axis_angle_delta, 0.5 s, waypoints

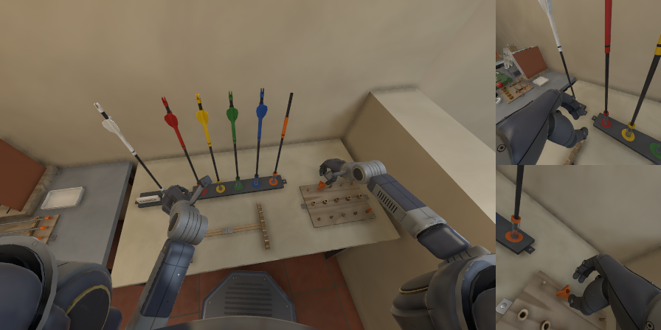R 546 -318 111, 0 0 -100, 98 19 0, 30, tips 15 24 124, 24 69 125, 7 69 126, -10 40 66, -22 39 59. L 386 213 217, 45 -10 -89, -42 -90 -11, 22, tips 16 -28 125, 24 -66 125, 7 -65 126, -10 -40 66, -21 -39 60. Base. Camera 106 1 790, 59 2 -81, 4 -100 0

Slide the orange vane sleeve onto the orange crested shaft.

right position: -0.1 0.0 -5.5; rotation: -1.00 -0.01 -0.06 0.5; gripper: 3.0; thumb: 0.0 0.0 0.0; index: 0.0 0.0 0.0; middle: 0.0 0.0 0.0; ring: 0.0 0.0 0.0; little: 0.0 0.0 0.0
left position: 0.0 0.0 0.0; gripper: 2.3; thumb: 0.0 0.0 0.0; index: 0.0 -0.1 0.0; middle: -0.1 -0.1 0.0; ring: 0.0 0.0 0.0; little: 0.1 0.0 -0.1
base: 0.0 0.0 0.0
